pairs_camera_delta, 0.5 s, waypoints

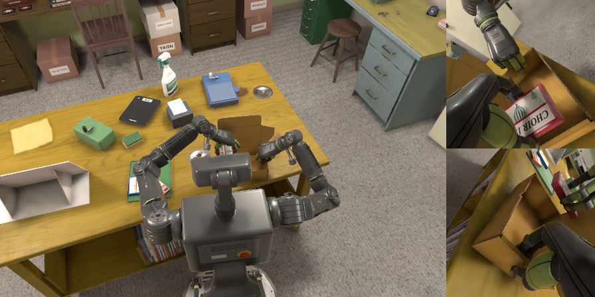R 200 59 1666, -1 42 91, -99 10 -6, 5, tips 15 37 124, 23 56 125, 6 56 125, -10 43 56, -22 41 51. L 17 18 1606, 2 59 81, -100 8 -3, 63, tips 16 -5 124, 24 -83 126, 6 -83 125, -10 -43 56, -22 -42 51. Base. Camera 2125, -3 -65 -76

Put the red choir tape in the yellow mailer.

R: position x=+0 y=+0 z=+0 grip=-5 thumb thumb_x=+0 thumb_y=+12 thumb_z=-4 index index_x=-1 index_y=-7 index_z=-2 middle middle_x=+0 middle_y=-6 middle_z=-3 ring ring_x=+0 ring_y=-1 ring_z=+0 little little_x=+1 little_y=-1 little_z=+1 | L: position x=+46 y=+44 z=+56 rotation rx=+0.2 ry=-0.5 rz=-0.8 grip=-15 thumb thumb_x=+1 thumb_y=-15 thumb_z=-1 index index_x=-1 index_y=+8 index_z=-1 middle middle_x=+0 middle_y=+7 middle_z=-1 ring ring_x=+0 ring_y=+1 ring_z=+0 little little_x=+1 little_y=+0 little_z=+0 | base forward=+0 left=+0 turn_left=+0.0
